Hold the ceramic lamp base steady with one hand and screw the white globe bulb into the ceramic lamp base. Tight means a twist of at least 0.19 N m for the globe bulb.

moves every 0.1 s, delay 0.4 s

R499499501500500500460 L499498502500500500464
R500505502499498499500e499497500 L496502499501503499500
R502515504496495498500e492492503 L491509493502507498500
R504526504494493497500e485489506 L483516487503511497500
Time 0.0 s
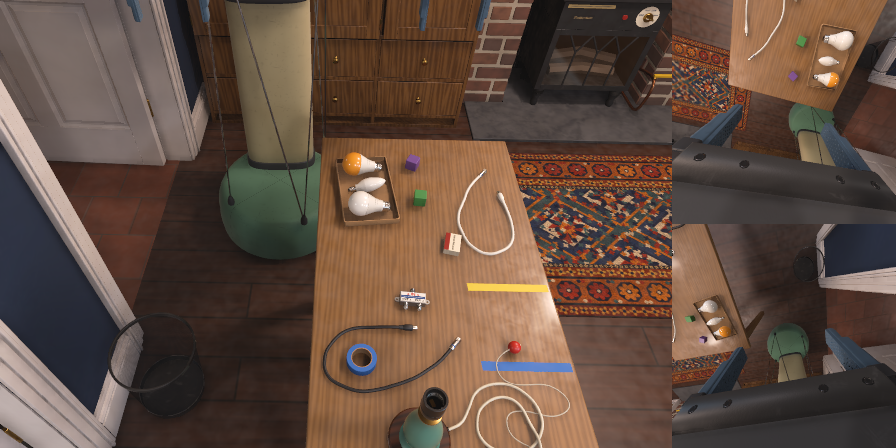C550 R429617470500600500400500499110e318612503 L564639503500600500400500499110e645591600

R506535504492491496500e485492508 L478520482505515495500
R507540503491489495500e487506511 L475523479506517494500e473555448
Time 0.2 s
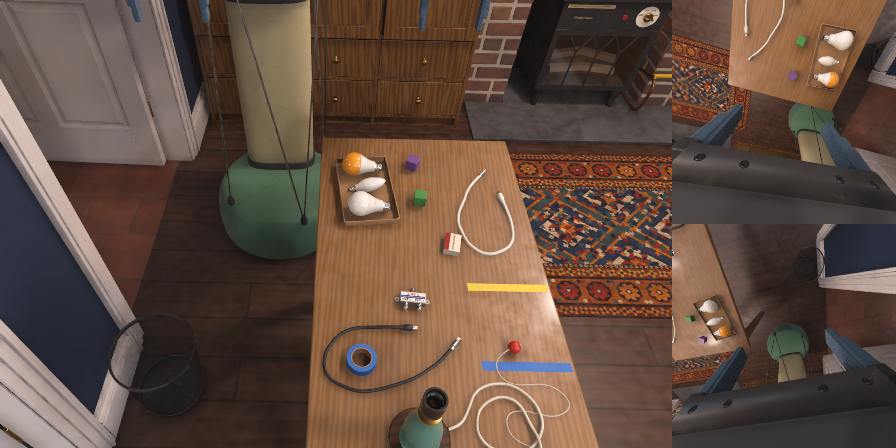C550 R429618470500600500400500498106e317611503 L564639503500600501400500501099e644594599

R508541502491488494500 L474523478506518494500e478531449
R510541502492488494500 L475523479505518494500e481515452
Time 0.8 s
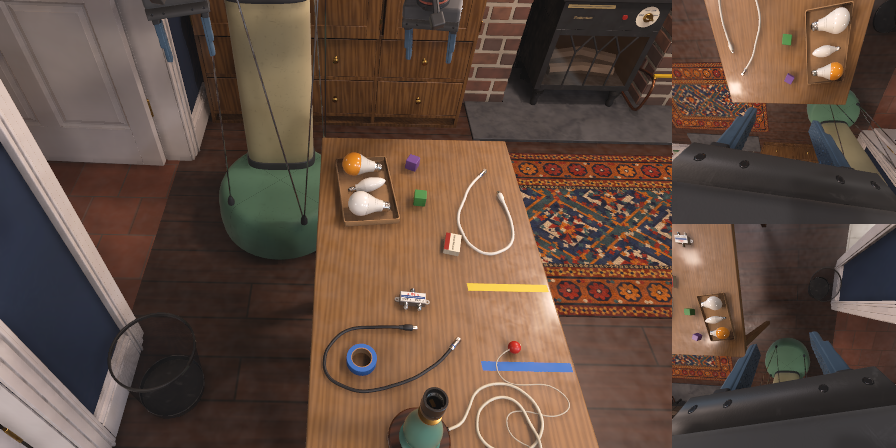C550 R433639471509598485403506478070e309611508 L552652492511599509405508531074e633620578

R513540496491489495500 L477525479505517495500e481495456
R513540496491489494500 L478525480505517495500e479493455
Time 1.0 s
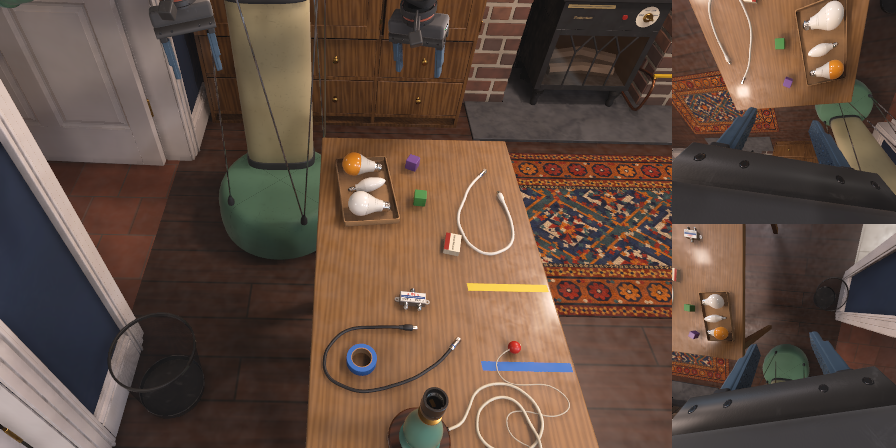C550 R436648471514597480405507470070e308616511 L547657487516598512410510543074e630622569

R513540496492489495500 L478525480505518495500e478492456
R513540495492489495500 L478526480505518495500e475489455
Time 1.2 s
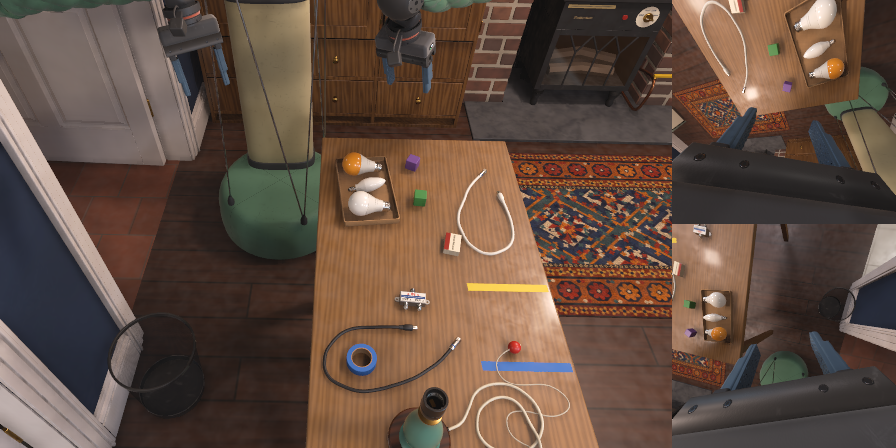C550 R438657470519595476408508462070e307621514 L542663483522597514417511555074e626622559

R514540495491489495500 L478527480506518495500e474487455
R513539494491490495500 L480527480506517495500e472486456
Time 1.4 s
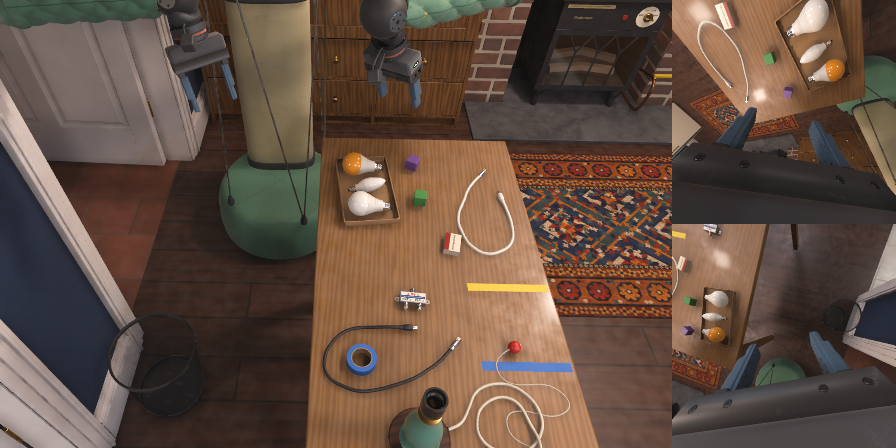C550 R441665469524593472412509454070e307625517 L537669478527595514425511565074e622620551

R514540494492490495500 L480528481505517495500e470490458
R514539493492490495500 L481529482505517495500e469500465
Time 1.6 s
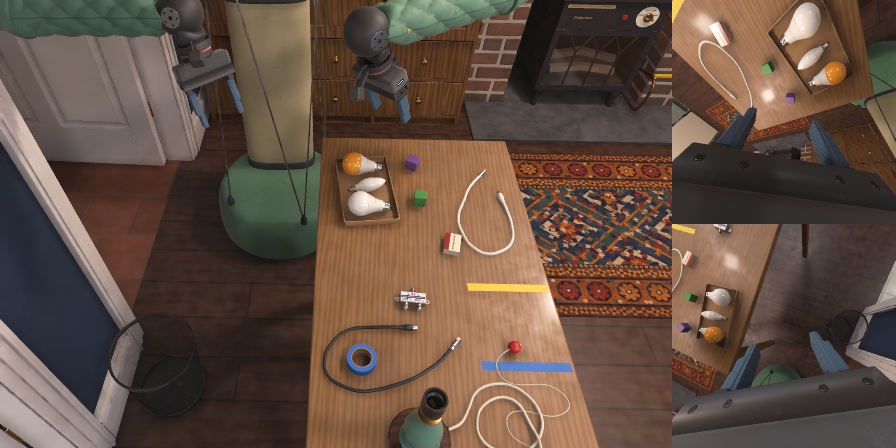C550 R444674468529590469416509446070e307630519 L533674474533593514435511575074e618618542

R515540494492489495500 L482532482505518495500e467510469
R515538493491490495500 L484534483505518495500e468513474
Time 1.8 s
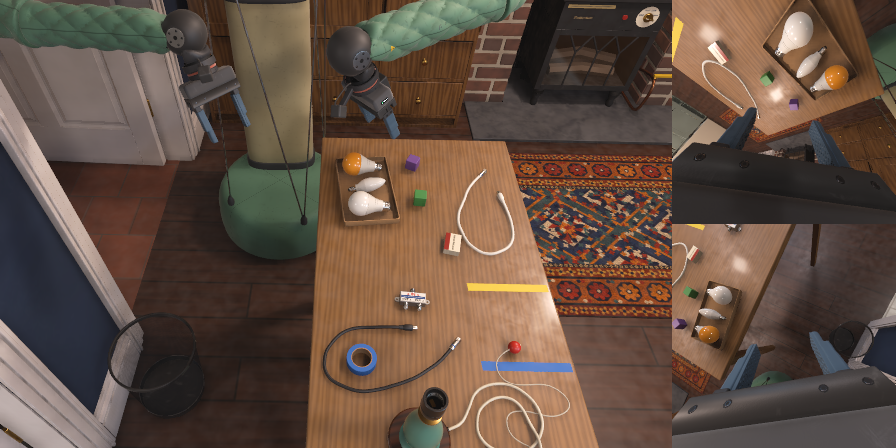C550 R447683466535587465421508439070e307634522 L528681469538591514446510583074e613615533

R515539493491490495500 L486537486505518495500
R513534493493491496500 L491535490505516496500
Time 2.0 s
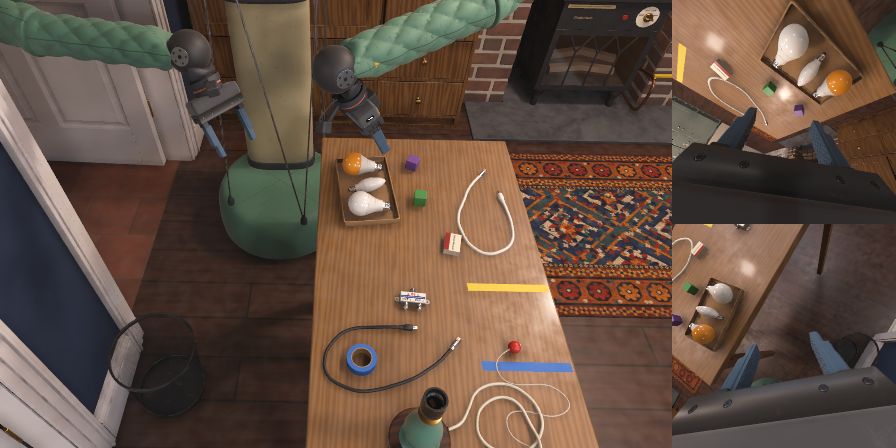C550 R450691464540584464426507433070e308638524 L525687465543589512457509590074e608612525

R510527495494492497500 L496532494504513497500
R507517497496495498500 L499522498502508498500
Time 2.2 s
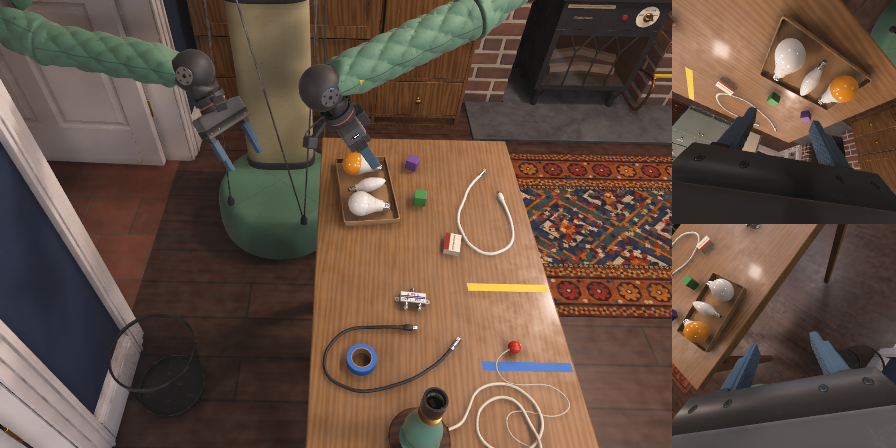C550 R454700463546580462431505427070e310641525 L521694461548587510469506595074e601614520

R503510499498497498500 L500512500501504499500
R502503500499499499500 L500505501
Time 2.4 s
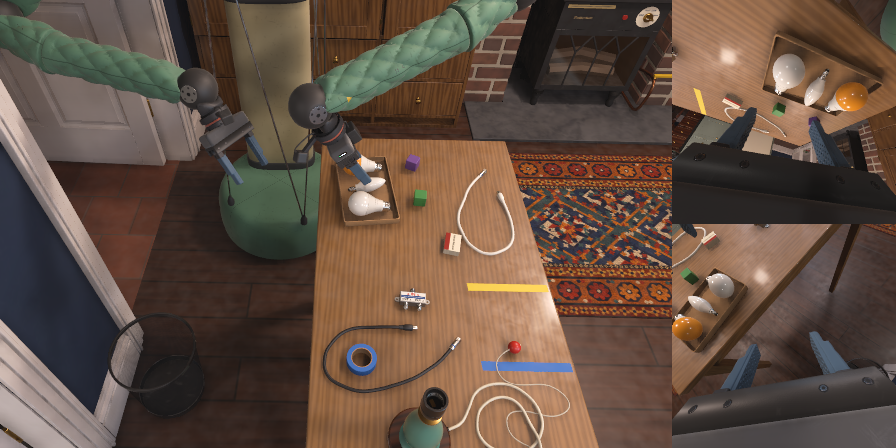C550 R457710461552576461438502422070e312647527 L518704458553584507484502599074e593618514

L500501501500501500500
R500499501
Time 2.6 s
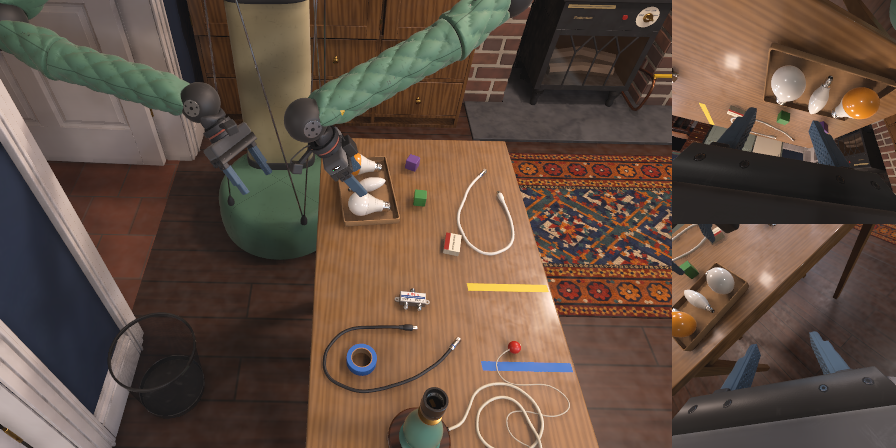C550 R459714460555574461441500419070e314648527 L518710457555583505491500600074e591620513

hold
hold
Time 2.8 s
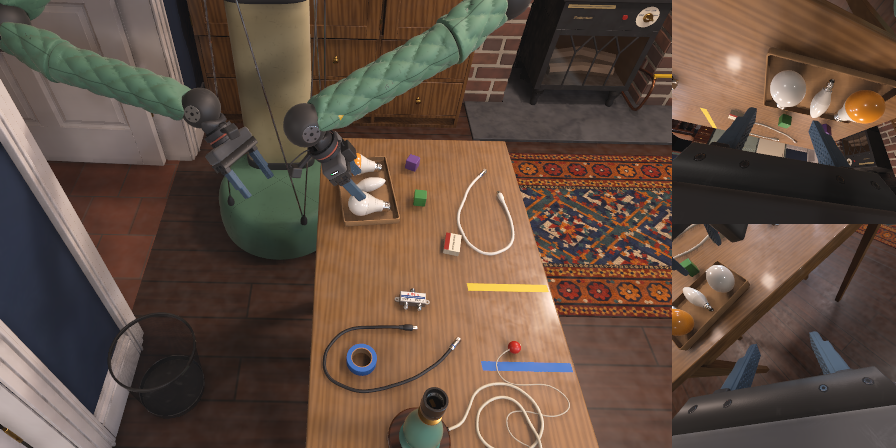C550 R459715459556573461442501418070e314648527 L518711457555583505492500600074e591620513

hold
hold
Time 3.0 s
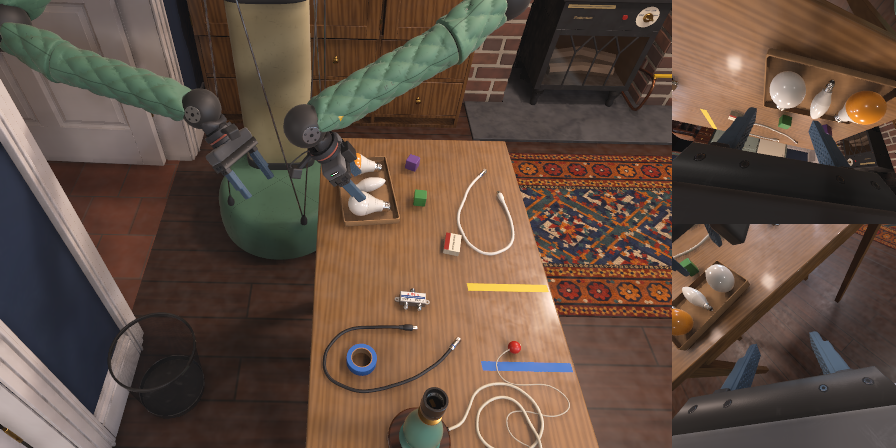C550 R459715459556573461442500418070e314649527 L518711457556583504492500600074e590620513

R500497502 L499498503
L499497503
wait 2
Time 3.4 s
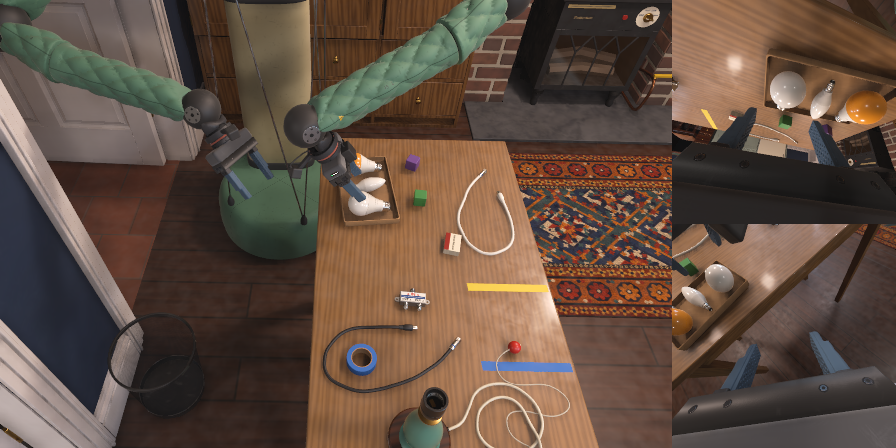C550 R459715459556573461442500418070e314649527 L518711457555583504492500600074e590620513

L500501501500500500496
L501509501
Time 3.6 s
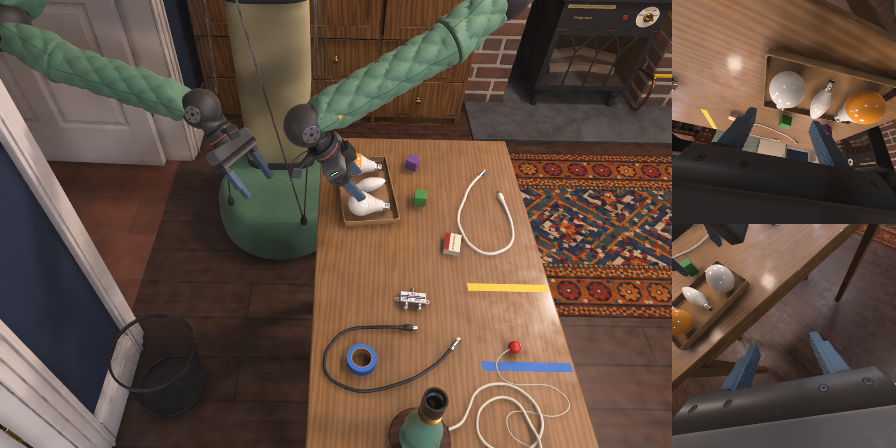C550 R459715460556573461442500418070e314649527 L518711457555583504492500600074e590620513

L503519501
L504528501e490512498
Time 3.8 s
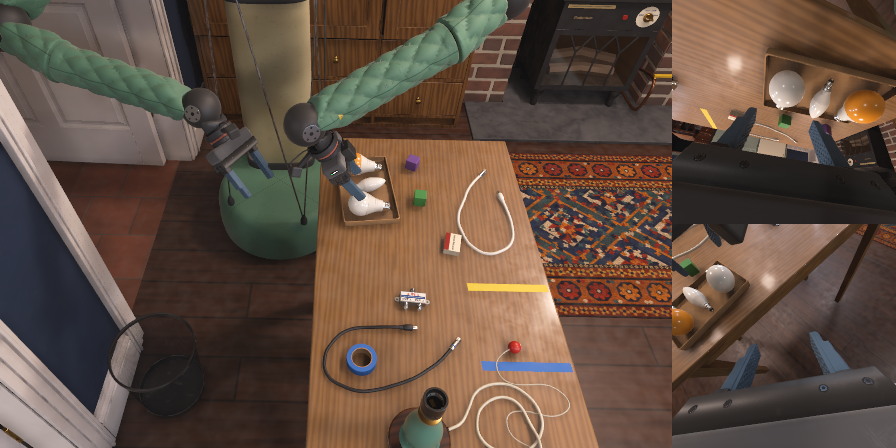C550 R459715460556573461442500418070e314649527 L518711457555583504492500600074e591620513

L505532501e489513498
L504525500
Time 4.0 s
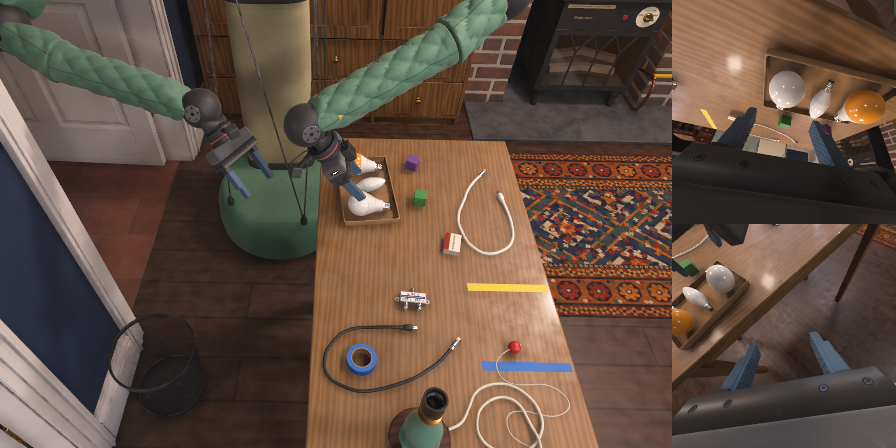C550 R459715460556573461442500418070e314649527 L518711457555583504492500600070e591620513

L503518502499500500495
L501509501499500500500
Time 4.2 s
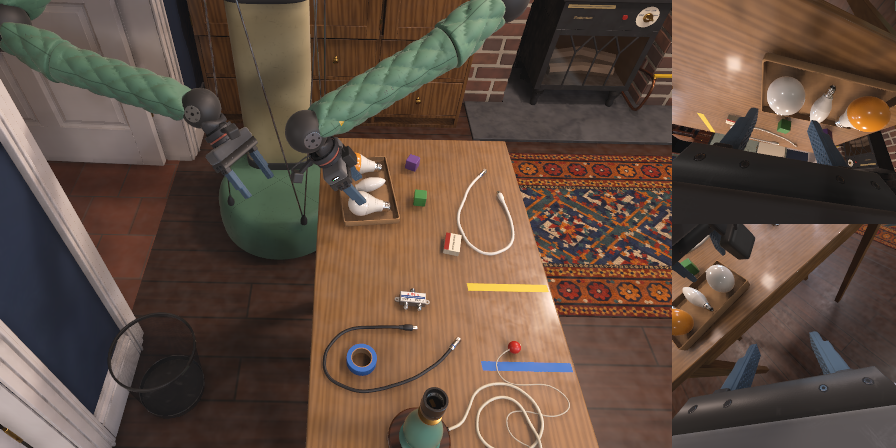C550 R459715460556573461442500418070e314649527 L519717457555583505492500600070e590622513

L500502501500500500495
L499499500500500500500
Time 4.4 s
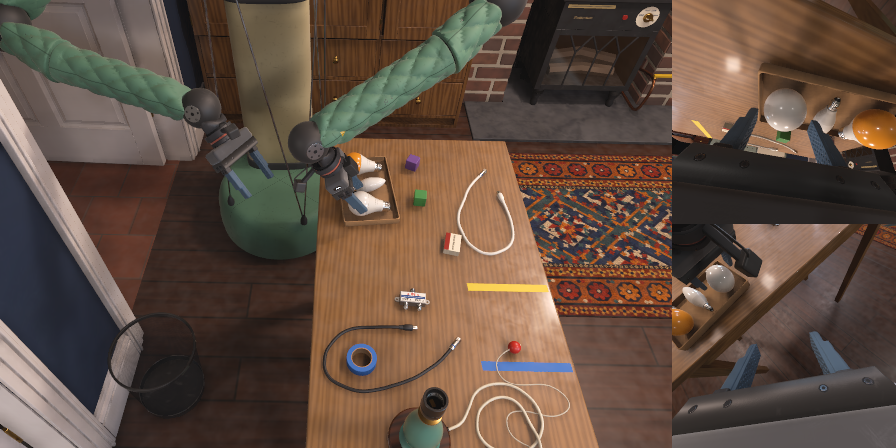C550 R459715459556573461442500418070e314649527 L520724457556583505492500600070e588624513

L499499501500500500495
hold
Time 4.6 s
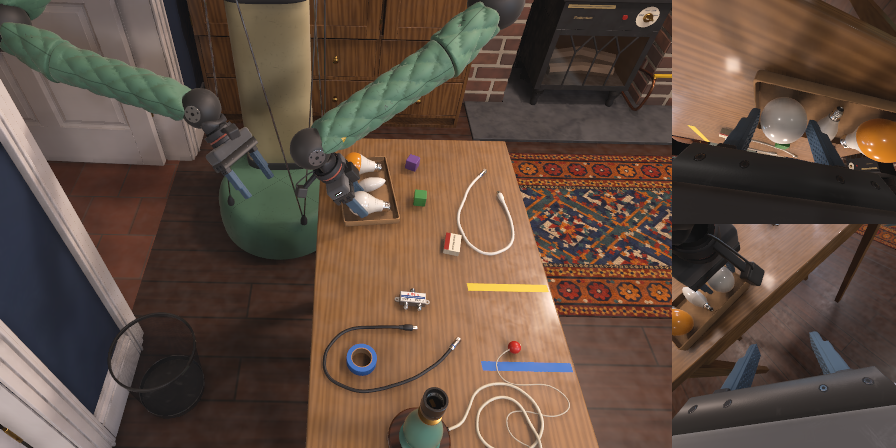C550 R459715459556573461442500418070e314649527 L520727457556583504492500600065e588626514

hold
R503499500 L499485501498498504500
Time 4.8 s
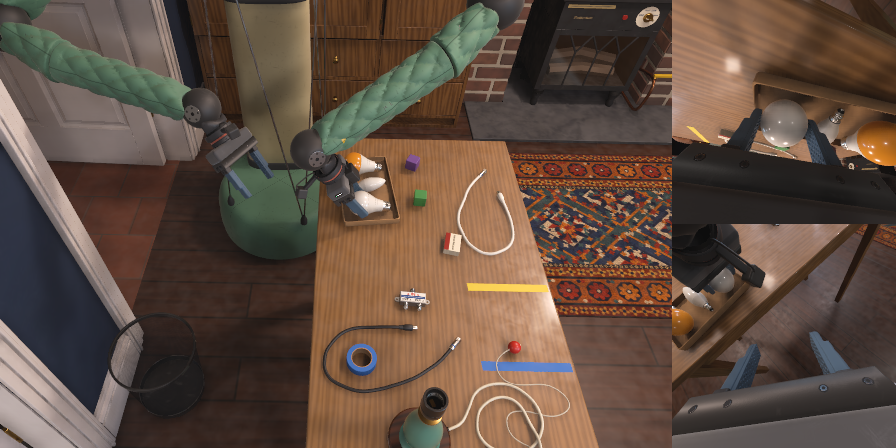C550 R459715460556573461442500418070e314649527 L520728457556583505492500600060e588627514

R506499498 L499471500495496508495
R512498496 L500459499493493512500
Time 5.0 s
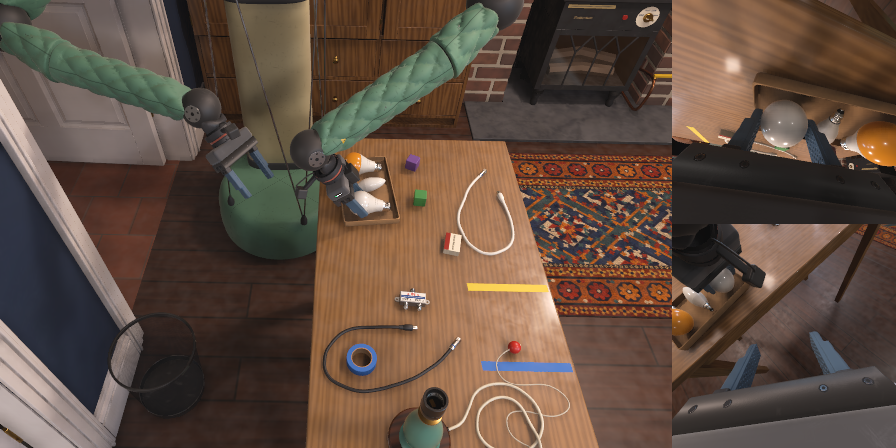C550 R459715460556573461442500418070e314649527 L520728457556583504492500600058e587627514

R517498494499500499500 L500454497492492514500
R522499490 L502455493492491516500e526482516
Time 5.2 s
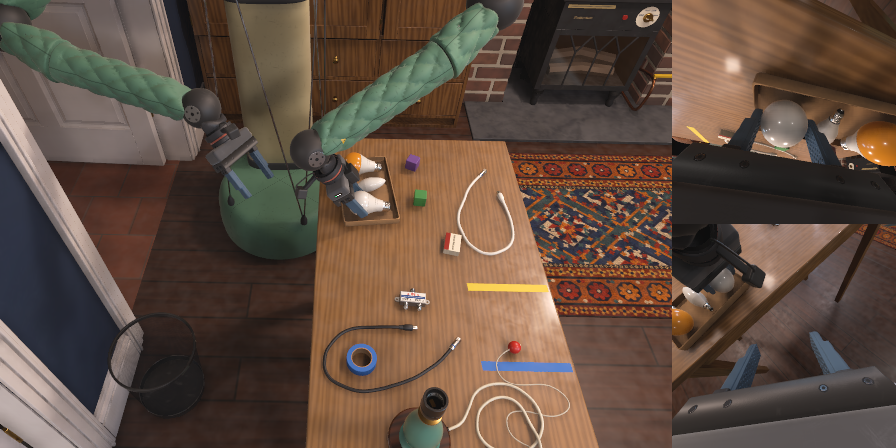C550 R460715459556573461442500418070e314649527 L520726457554584504491501600058e589626515

R526500487 L504460490492491516500e525483517
R531498484499500499500 L506465489492491516500
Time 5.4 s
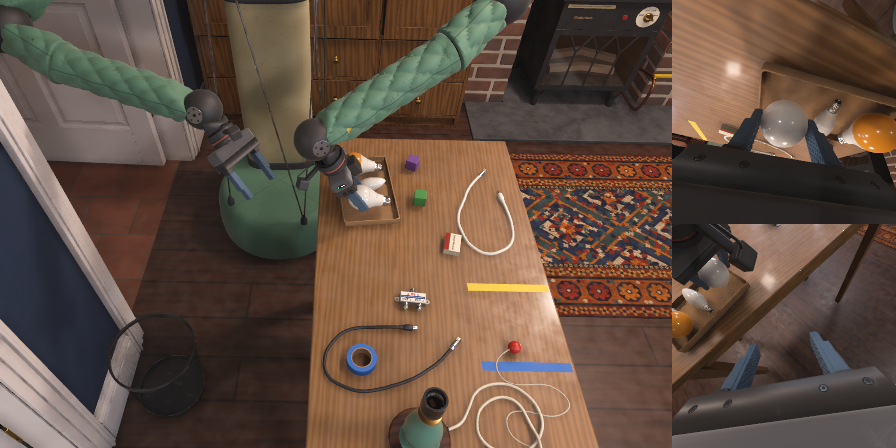C550 R461715458556573461442500418070e315649527 L520720457549587503488504599058e592625516

R533498482 L507466488492491516500
R533496482 L508468487492492516500
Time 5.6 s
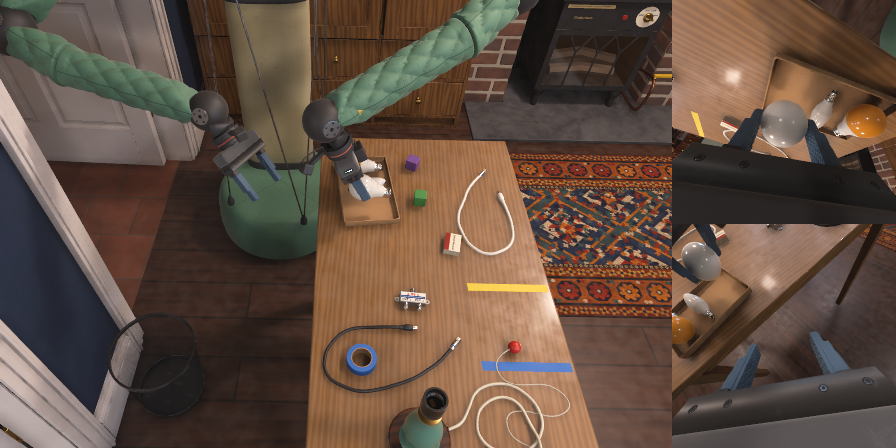C550 R465715457556572460442500418070e318650525 L520711456539592500482508598058e598621520

R533495482499500499500 L508468486491492516500
R533494481 L508468485491491516500
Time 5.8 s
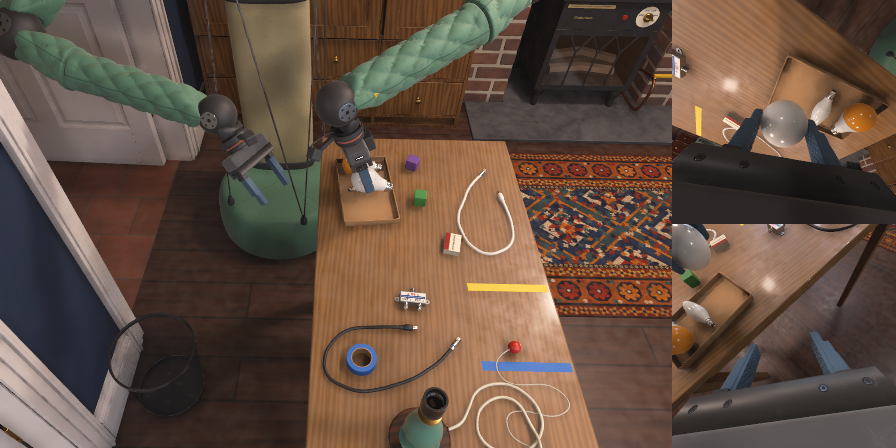C550 R471715454556572460442500418070e323651522 L521703453528596497474510596058e604617524

R532493480499500499500 L508468486491491516500
R531491480499500499500 L508469485492492516500
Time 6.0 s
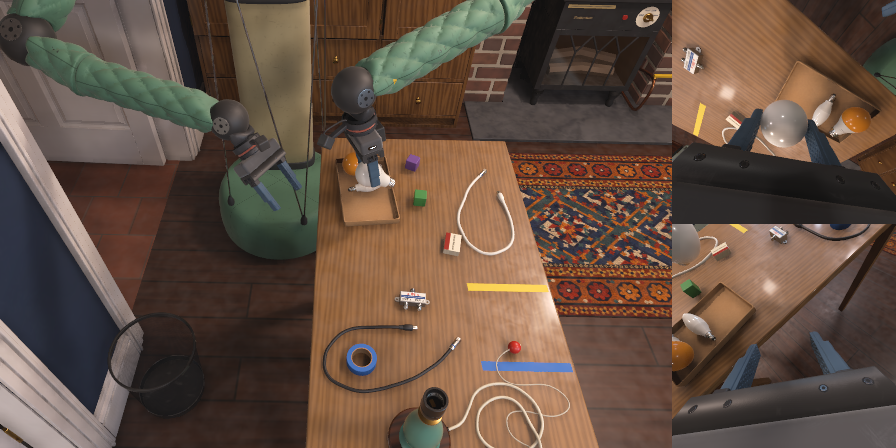C550 R478715449557572460442500418070e330652519 L523696451517598493467512593058e610614529

R531491480499501498500 L509470484492492516500e513492517
R531489478 L509470483491491516500e513492517
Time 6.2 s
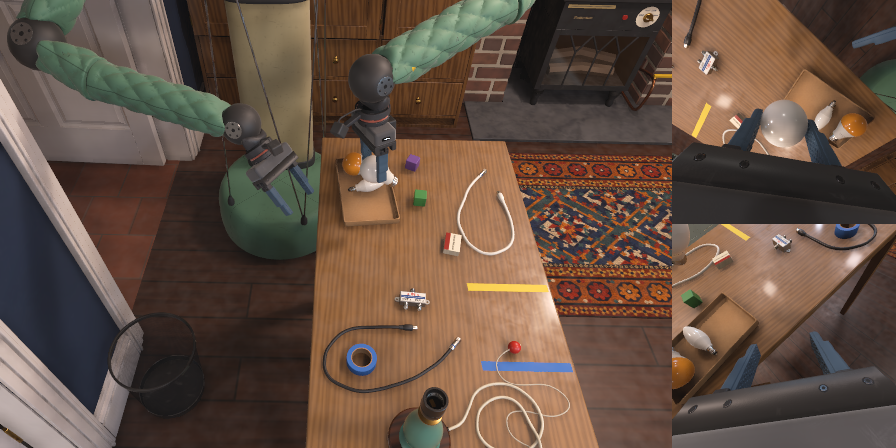C550 R485714445557571460442500418070e336653515 L525690447506599488459514590058e615612534

R530488477499500499500e537487478 L510470484491491516500
R528487478499500499500e535477474 L510470484491492516500
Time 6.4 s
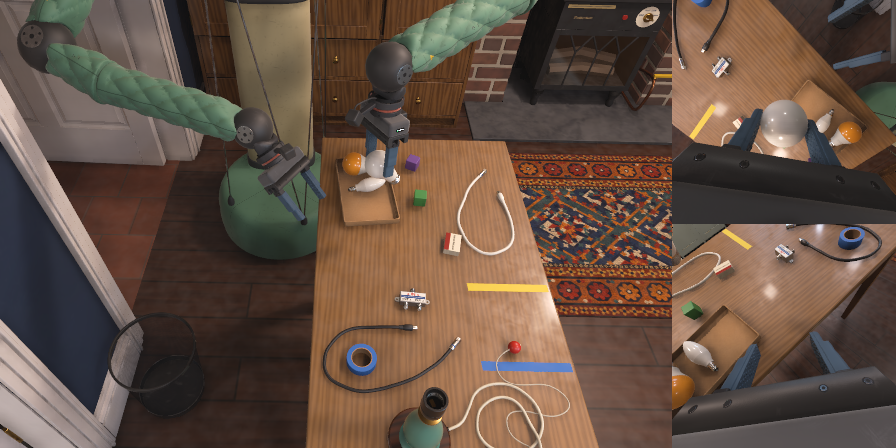C550 R492713440558571459442500418070e343653511 L527684444495598482452514587058e619610539

R527485477499500499500e535478477 L510470484491492516500
R526483477499500499500e536484482 L510469484492491516500
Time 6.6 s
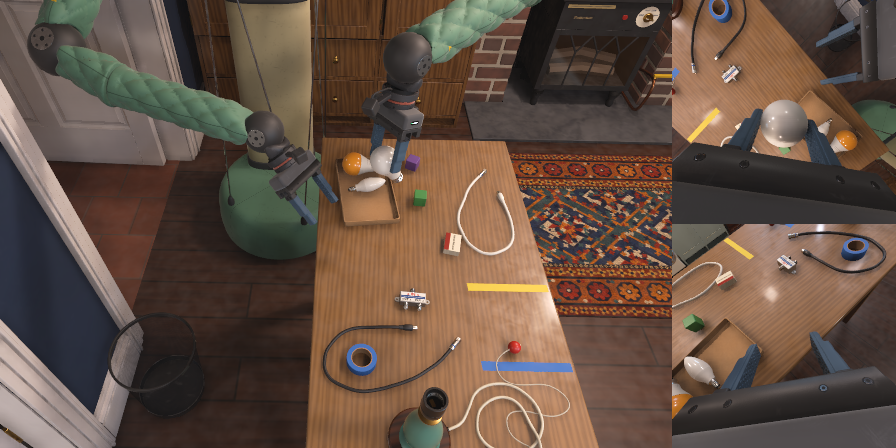C550 R501711434559570458442500419070e353652506 L529676439483595474443512582058e624607546

R524483477499500499500e534479481 L510470484492492515500
R519484481499500499500e529473480 L508474487493493513500
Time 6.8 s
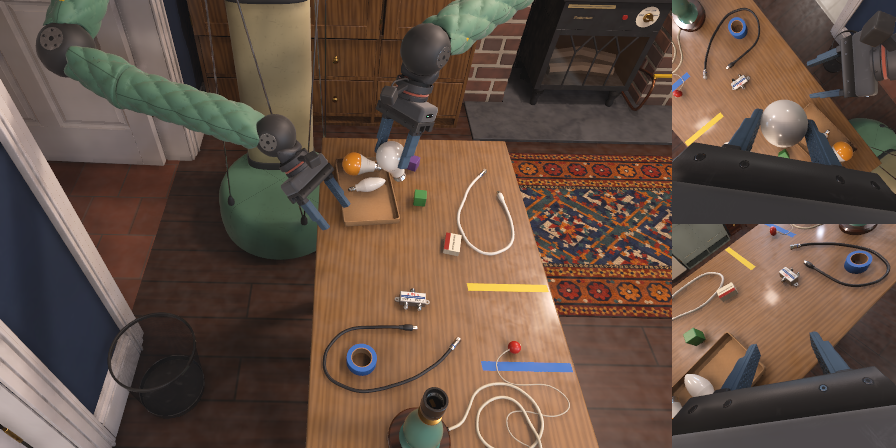C550 R505709430559569458442500418070e357650504 L531672437476592469439510578058e626606548

R514487485499500499500e525478484 L506480491494494510500
R508492492e518489492 L503486495496496506500
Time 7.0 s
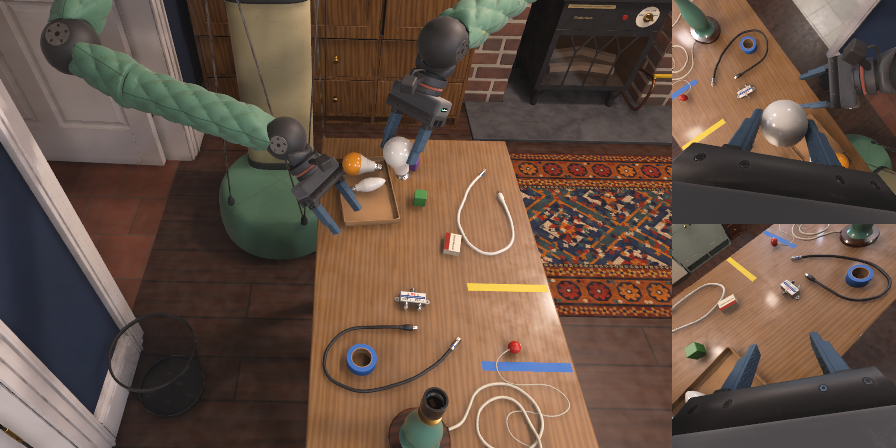C550 R511707425559569458442500418070e363645499 L533666433467586462433507574058e628605552

R504494496e515495496 L501491497498498504500
R501496499e511498498
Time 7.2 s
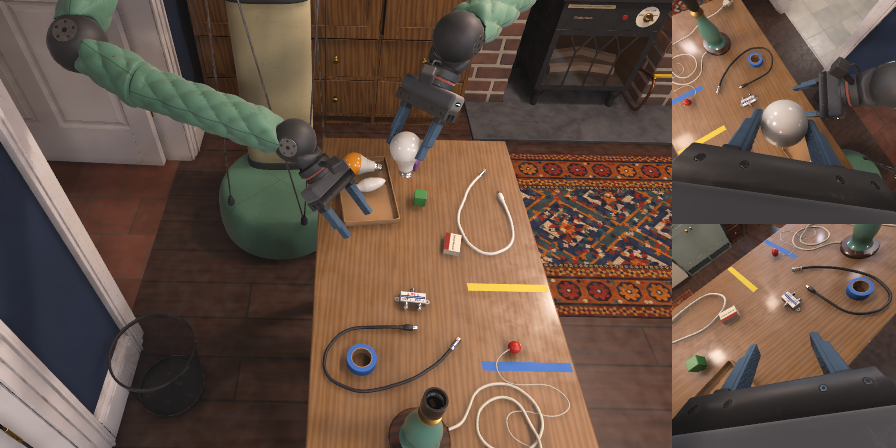C550 R517703420560568457442500418070e368642496 L536660429461580455428504570058e630604556

Re509499499
hold
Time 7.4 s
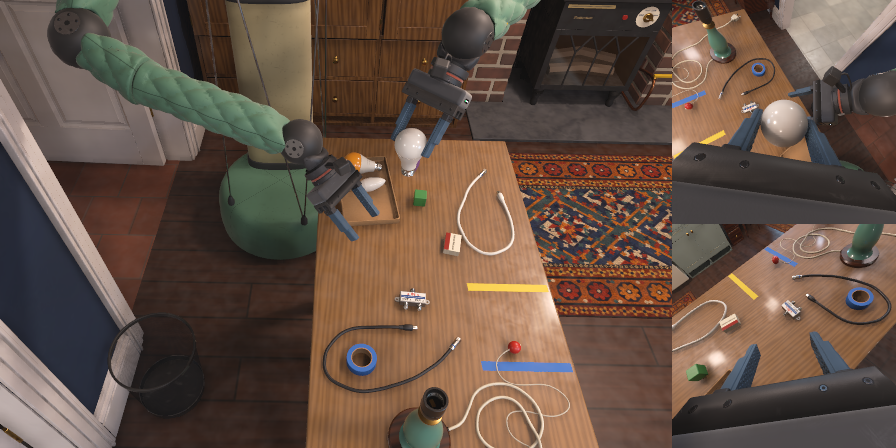C550 R519701417560567457442500418070e372637492 L537657427457576451425501567058e632603558

hold
hold
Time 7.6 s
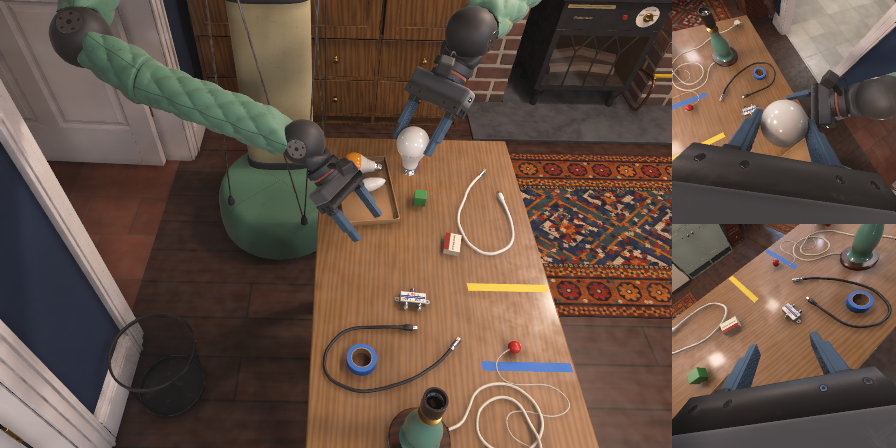C550 R520701416560567457442500418070e373636492 L537655426456575450425500566058e632603559

hold
R498498502 L498498502
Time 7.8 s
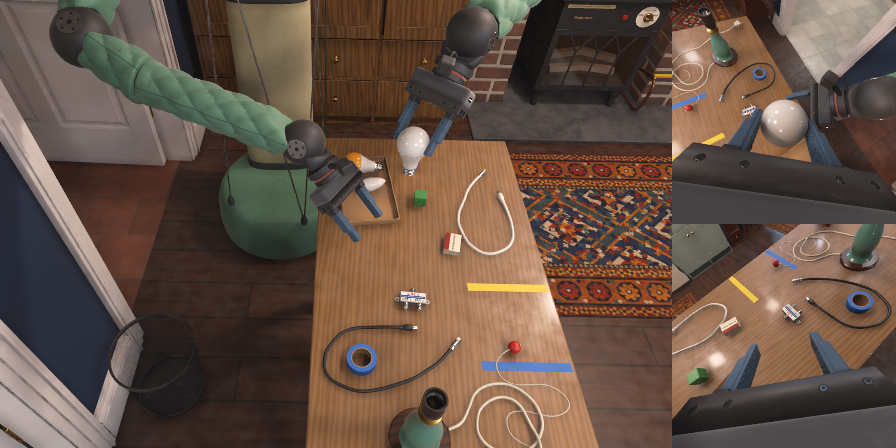C550 R520700416560567457442500418070e374636491 L537655426456575450425500566058e632603559

L497498502
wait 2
L499498501
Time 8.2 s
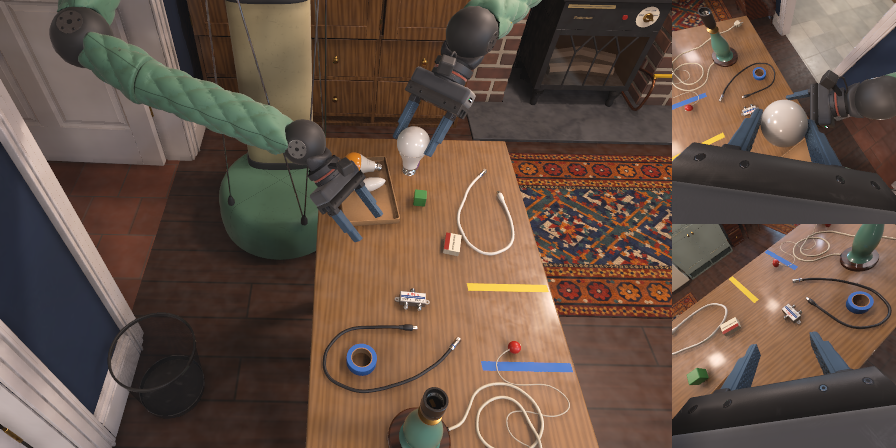C550 R520701416560567457442500418070e374636492 L537655427456575450425500566058e632603559

hold
hold
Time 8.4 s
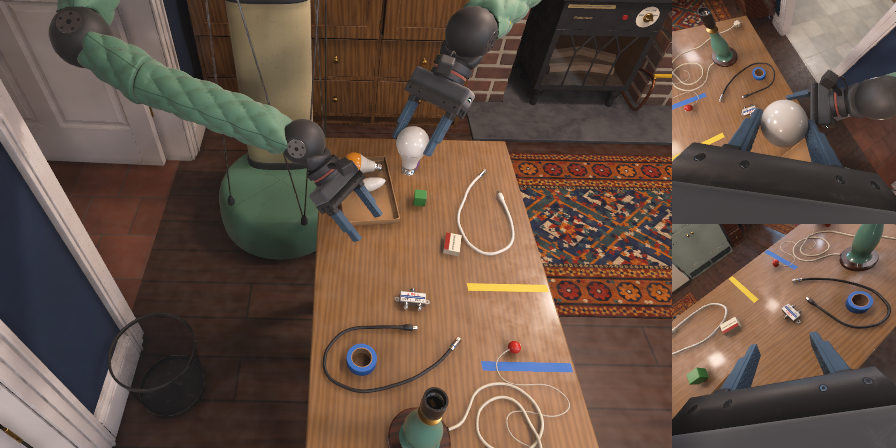C550 R520700416560567457442500418070e373636492 L537655427456575450425500566058e632603559

B502499501
B505498502
B508496503
B511495504
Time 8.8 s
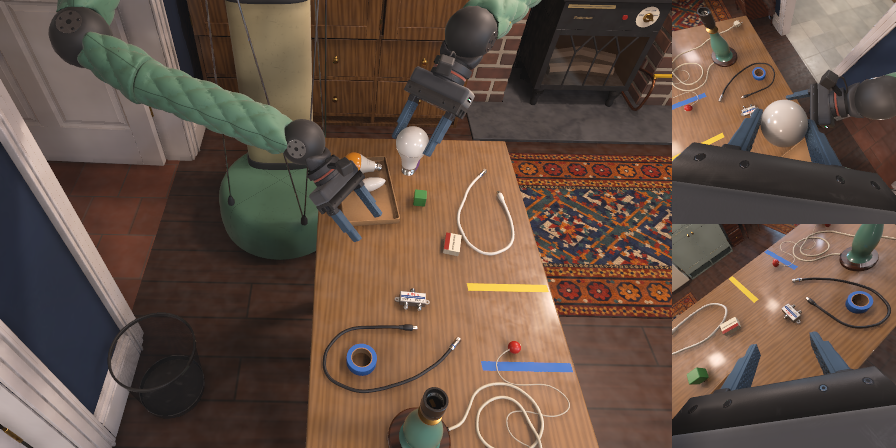C550 R520701416560567457442500418070e373636492 L537655427456575450425500566058e632603559

B514494505
B516493506
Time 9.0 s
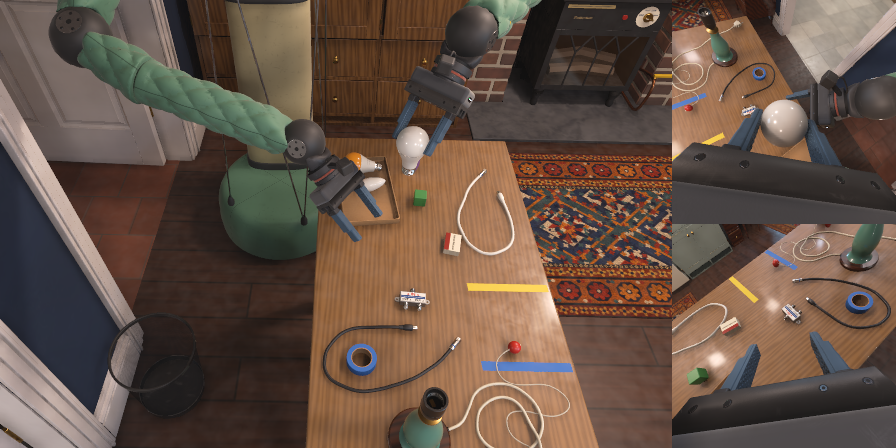C550 R520700416560567457442500418070e373636491 L537655427456575450425500566058e632603559

B518492507
L499497502499500500500 B521491508
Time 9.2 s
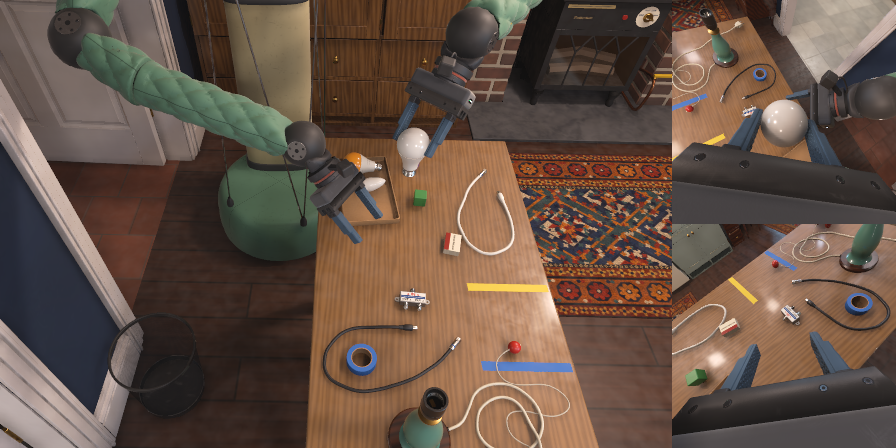C550 R520700414561567457443500418070e373636489 L537655425456575450424500565058e631603558

B523490508
B525489509
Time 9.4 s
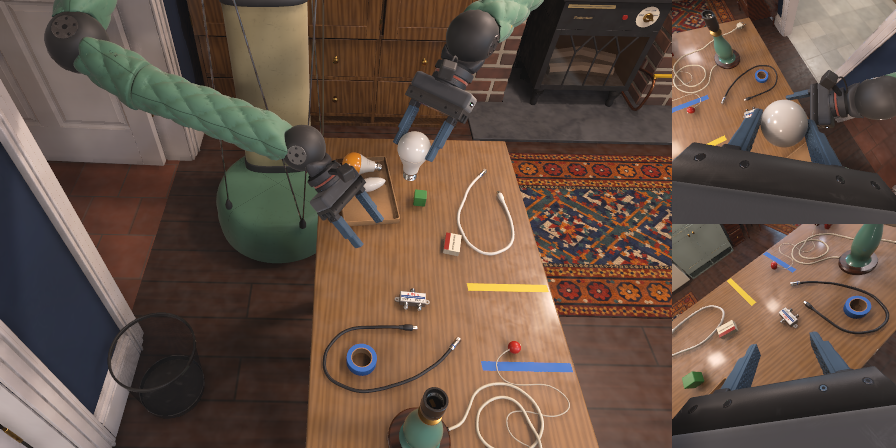C550 R520701411561567458443500418070e373636486 L537656422457575449424500565058e631603556

B527488510
B529488510
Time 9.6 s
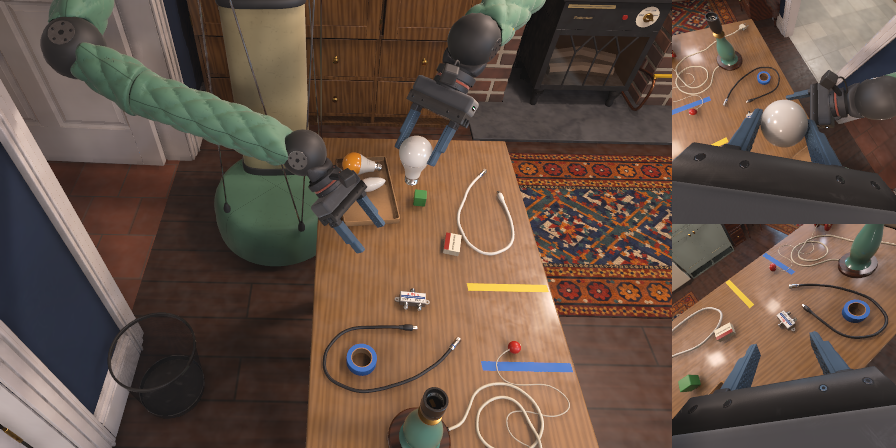C550 R521701408561567459444500417070e373636481 L538655419457575449423500564058e630603554

B531487511
L499499501 B531486511
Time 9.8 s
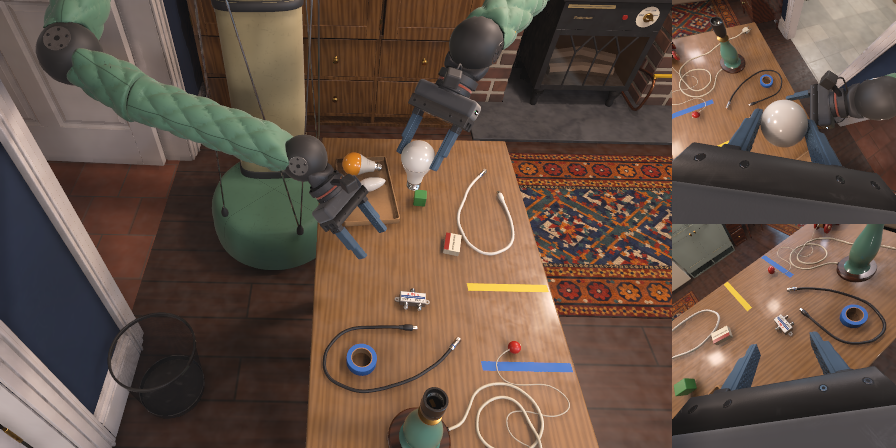C550 R522700404562567459445500416070e373636476 L538655415458574448422500563058e629603552

B532486512
B532486512
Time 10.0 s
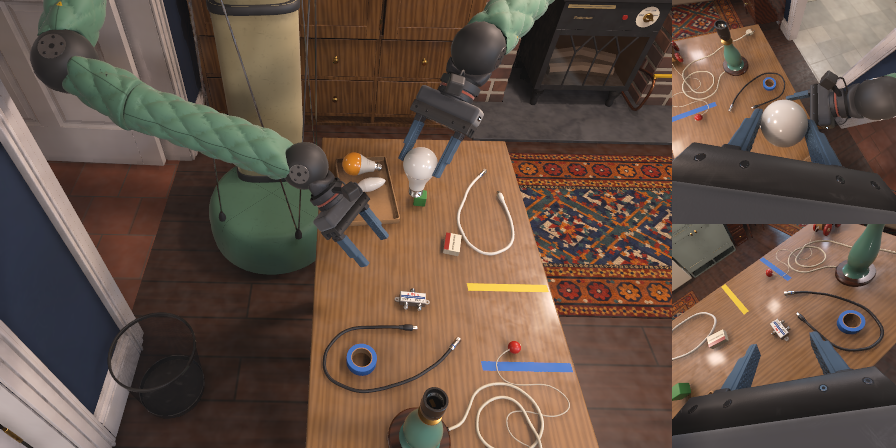C550 R523700400563567460446500416070e373636469 L539655411459574447421500562058e627603549

B533486512
B533486512
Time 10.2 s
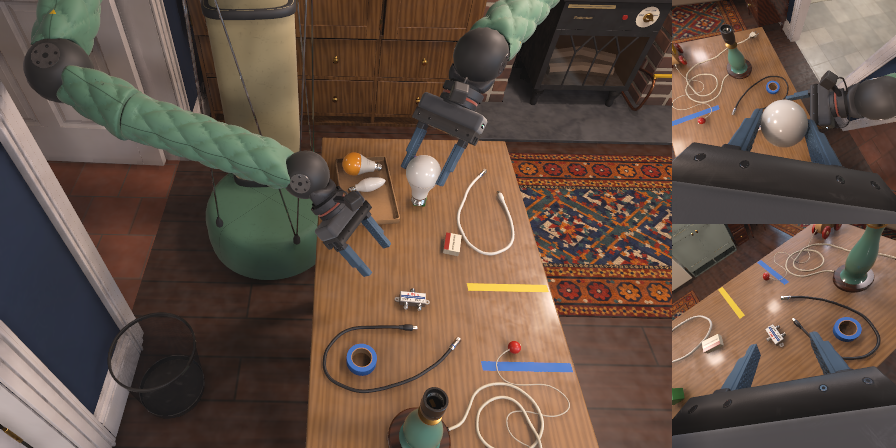C550 R524701394563567461448500415070e372636462 L540655406459574447420500561058e626603545

B533485512
B532486511
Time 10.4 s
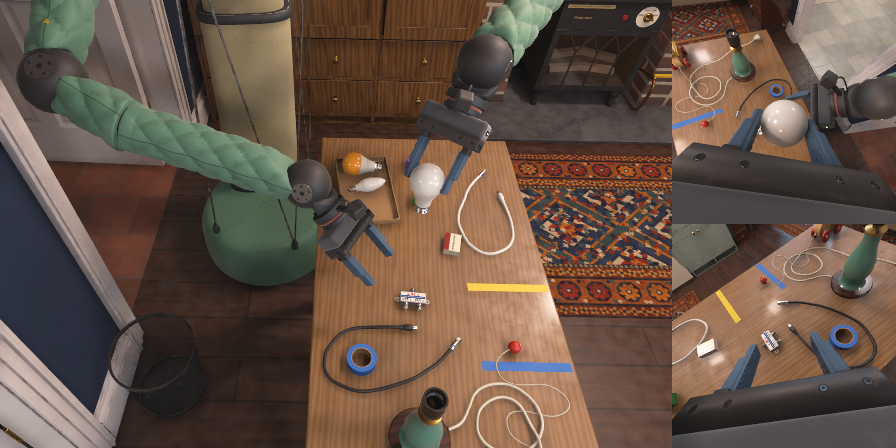C550 R525701389564567462449500414070e372636453 L541656401460574446419500559058e625603542

B532486512
B531487511
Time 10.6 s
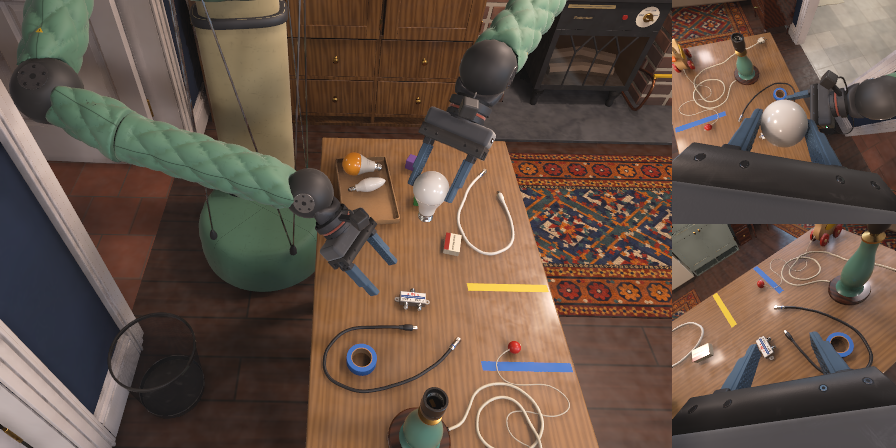C550 R526700383564567464451500413070e373636445 L542655396461574445418500558058e623603538

B530487511
B529488510
